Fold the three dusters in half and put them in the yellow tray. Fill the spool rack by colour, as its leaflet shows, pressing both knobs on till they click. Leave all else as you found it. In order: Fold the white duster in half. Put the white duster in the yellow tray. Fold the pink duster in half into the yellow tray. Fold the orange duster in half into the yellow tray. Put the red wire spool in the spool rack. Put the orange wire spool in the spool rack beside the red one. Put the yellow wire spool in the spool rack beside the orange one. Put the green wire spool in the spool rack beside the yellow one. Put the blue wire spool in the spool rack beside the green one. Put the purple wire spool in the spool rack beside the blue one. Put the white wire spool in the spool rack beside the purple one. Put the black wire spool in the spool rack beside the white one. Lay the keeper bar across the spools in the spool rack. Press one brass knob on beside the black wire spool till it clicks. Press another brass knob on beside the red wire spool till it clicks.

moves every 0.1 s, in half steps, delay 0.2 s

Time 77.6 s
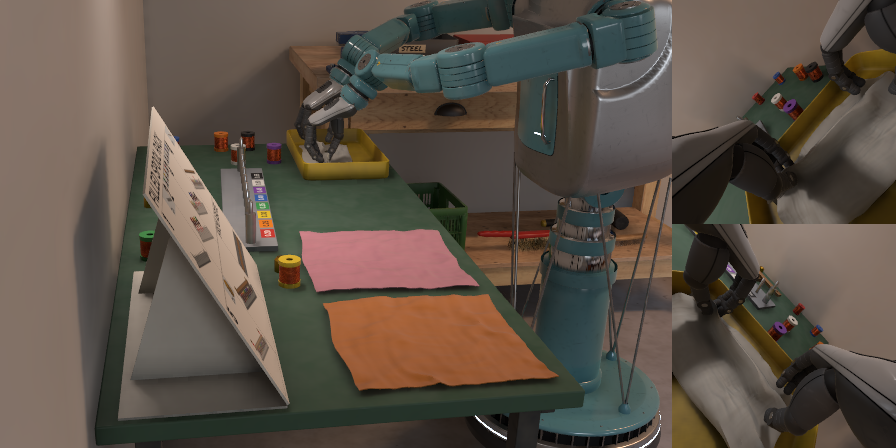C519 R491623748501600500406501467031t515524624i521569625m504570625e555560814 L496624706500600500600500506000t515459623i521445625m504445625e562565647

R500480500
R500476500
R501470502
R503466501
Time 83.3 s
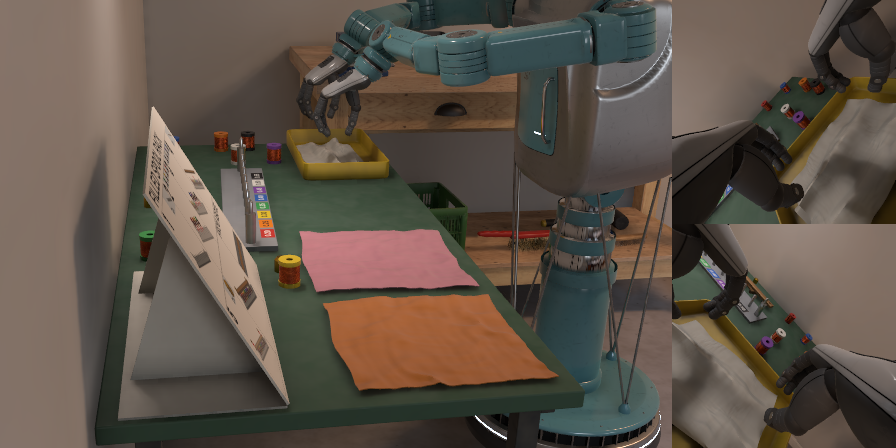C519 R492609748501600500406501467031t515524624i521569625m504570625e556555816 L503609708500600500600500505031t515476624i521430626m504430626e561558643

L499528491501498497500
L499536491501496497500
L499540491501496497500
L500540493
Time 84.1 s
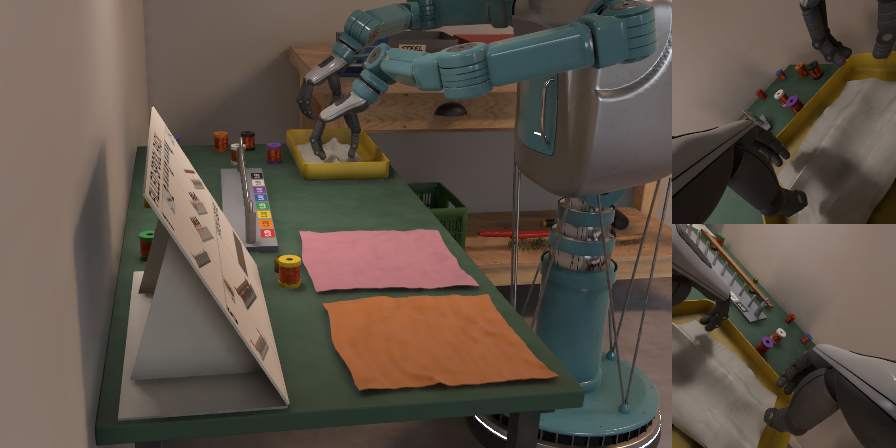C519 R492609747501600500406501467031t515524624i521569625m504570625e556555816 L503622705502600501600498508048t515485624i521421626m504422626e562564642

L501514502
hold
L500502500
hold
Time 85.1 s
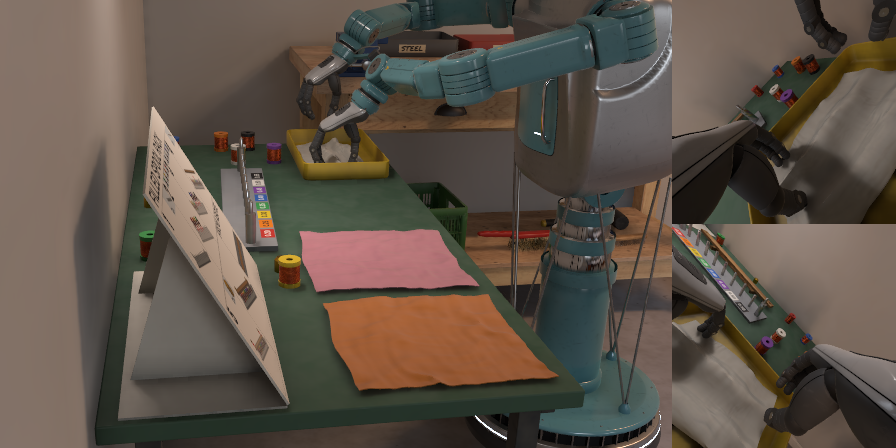C519 R492609748501600500406501467031t515524624i521569625m504570625e556555816 L503626705502600501600498508048t515485624i521421626m504422626e563567643

L500508500
L502508499m500499500
L502508499499500498500m500499500
hold
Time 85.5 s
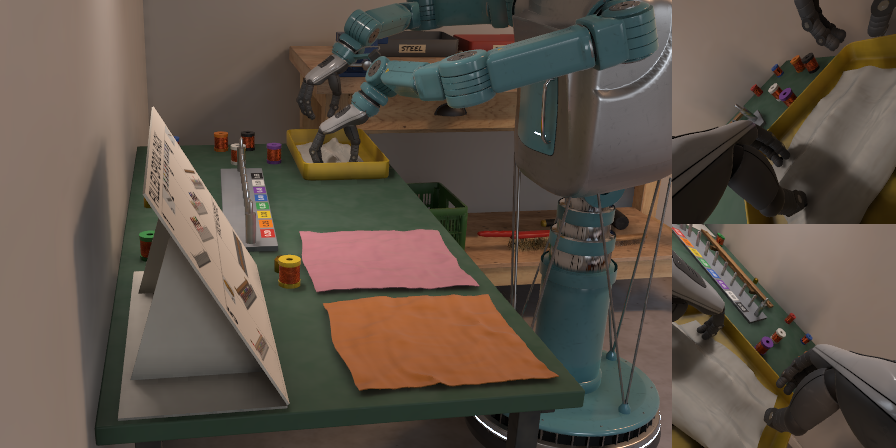C519 R492609747501600500406501467031t515524624i521569625m504570625e556555816 L503627705502600501600498508048t515485624i521422626m504423625e563568643

Lm500499500
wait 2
L500508500t500505500i500494500m500492500
Lt500510500i500488499m500486500
L499508498i500486499m500485500
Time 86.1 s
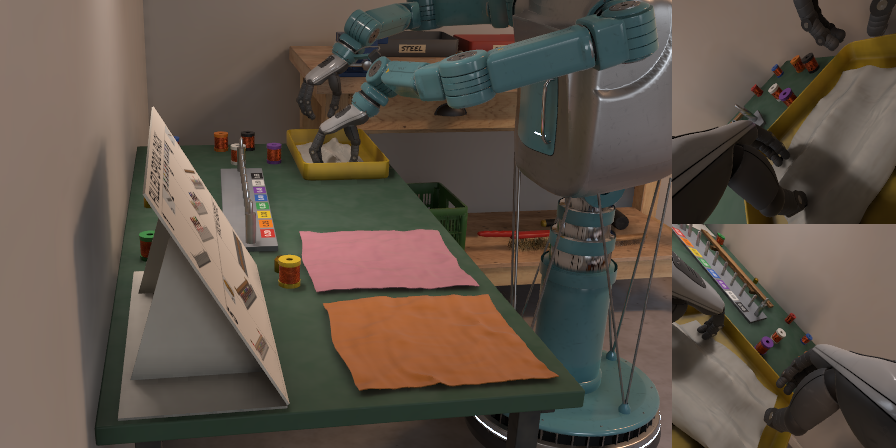C519 R492609748501600500406501467031t515524624i521569625m504570625e556555816 L503627705502600500600498508048t515485624i521422625m504422625e563568643

L496508498i500488499m500489500
L496508498i500493500m500492500
L496508498m500495501
L496508498i499500500m500497501
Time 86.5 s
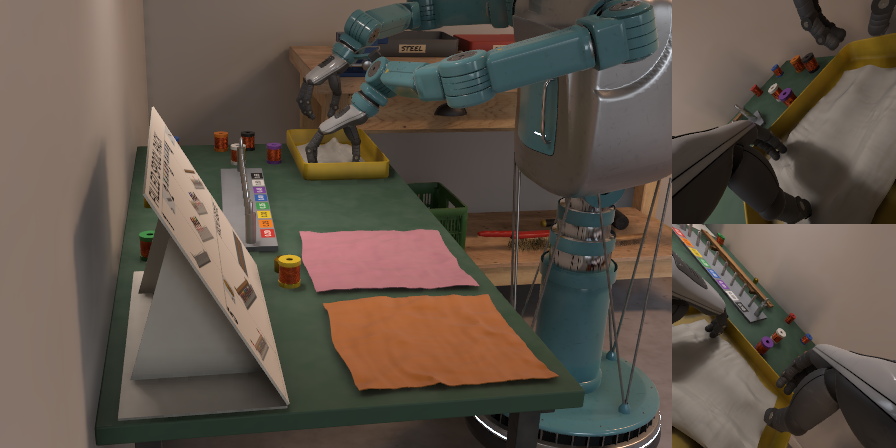C519 R492609748501600500406501467031t515524624i521569625m504570625e556555816 L502628705502600500600498508071t515494624i521408624m504409624e563568644

L496508498t500498500i500501500
Lt500493500i500506501m500502501
Lt500489500i500508501m500504501
Lt500489500i500509501m500504501
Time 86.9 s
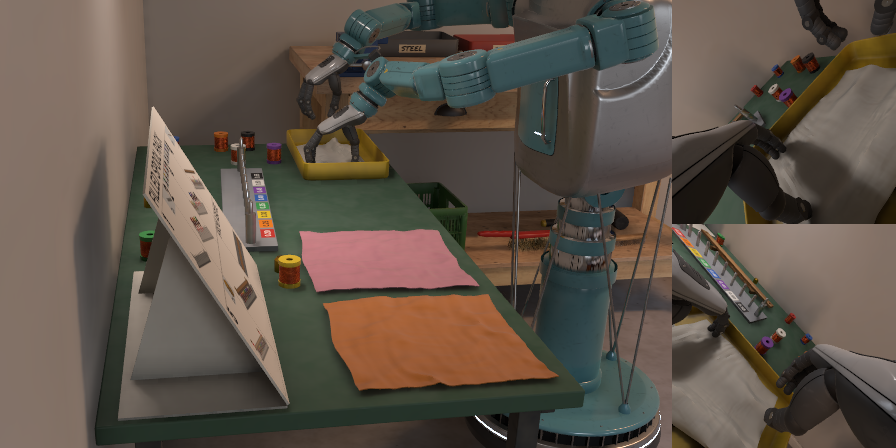C519 R492609748501600500406501467031t515524624i521569625m504570625e556555816 L502628705502600500600498508072t515494624i521407625m504408624e563568644

Lt500493500m500504501
Lt500497500m500504500
Lm500504500
Lt500501500
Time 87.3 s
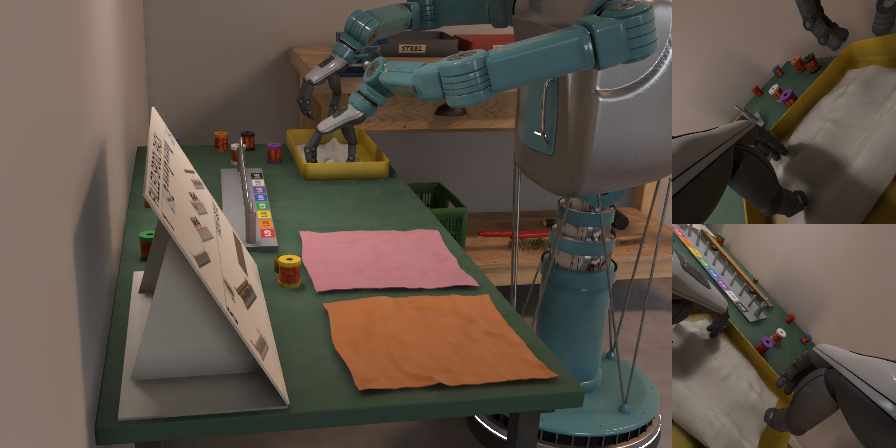C519 R492609748501600500406501467031t515524624i521569625m504570625e556555816 L501628705501600500600499508057t515484624i521414626m504411625e563568644

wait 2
L501510497t501500500i500504500m500502500
L498508497501500490500t501495499i500506499m500503500
L493506497501500483500t501492499i500508499m500504500
L493504497500500481500t500492499i500508500m500504500
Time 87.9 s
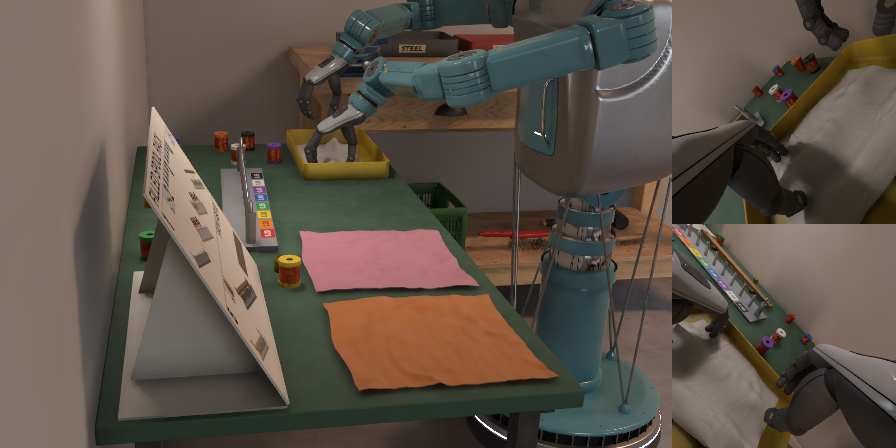C519 R492609748501600500406501467031t515524624i521569625m504570625e556555816 L501628705501600500600499508055t515484624i521414626m504414625e563568644

L499506498499500484500t500493499i500507500m500504500
L502506499502500487500t500495499i500506500m500504500
L500500500500500500500t499506501i500501500m500501501
Lt499506502m500500501
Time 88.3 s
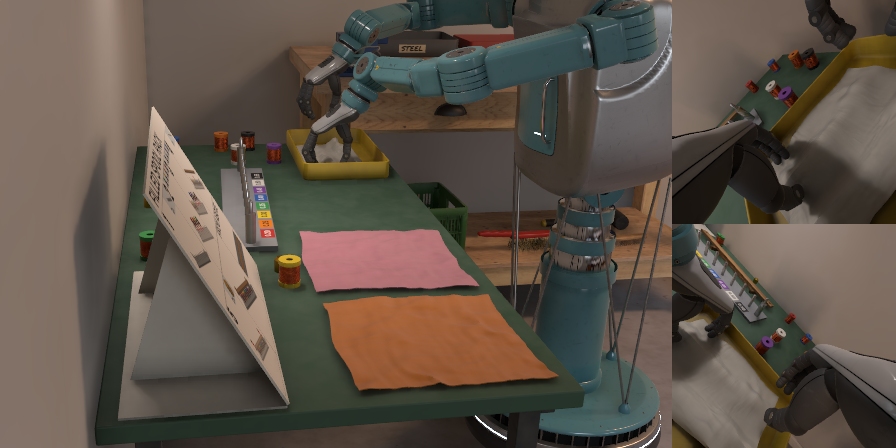C519 R492609748501600500406501467031t515524624i521569625m504570625e556555816 L500627705511599501599489508041t516476623i521422625m504419624e562566647

Lt500501501i500501500m500500501
Lt501493499i500505500m500502500
Lt501490498i500506499m500503499
Lt500505500i500499500m500503500
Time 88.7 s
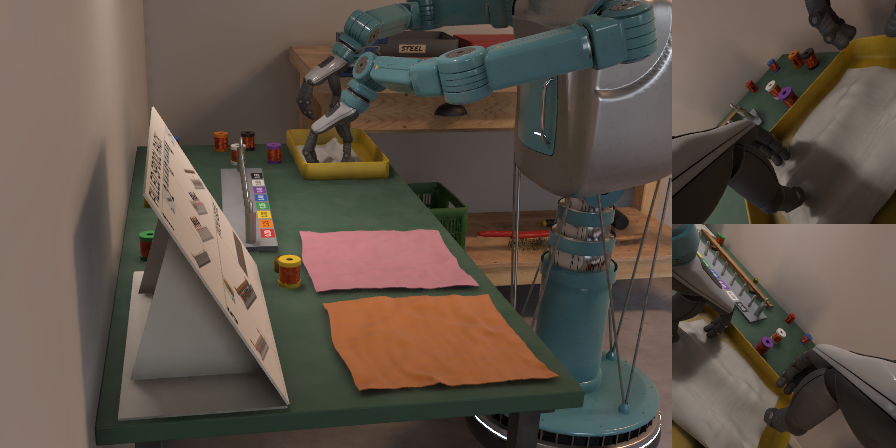C519 R492609747501600500406501467031t515524624i521569625m504570625e556555816 L500627705510599501599490508042t515480624i521424625m504421625e562566647

hold
Li500496501
hold
Lt500503500i500498500m500498500
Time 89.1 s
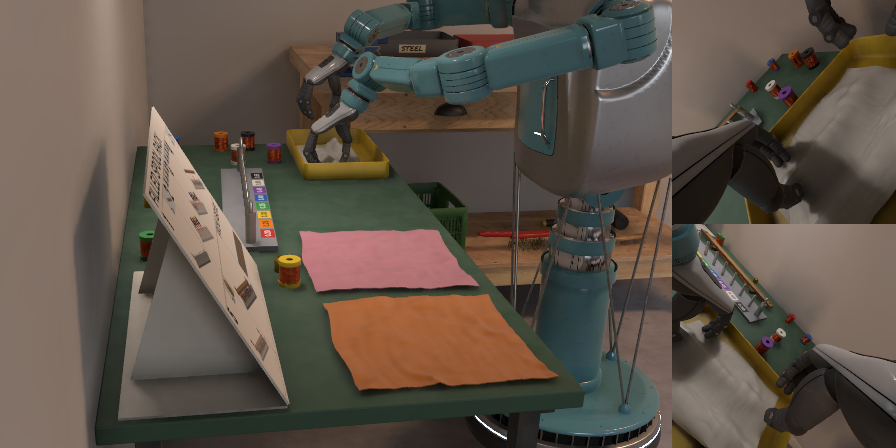C519 R492609748501600500406501467031t515524624i521569625m504570625e556555816 L500627705511599501599489508038t516478624i521426625m504424625e562566647

L500504500501500497500t500503500i500497500
L499506498500500493500i500497500
L500508500500500493500i500497500
hold
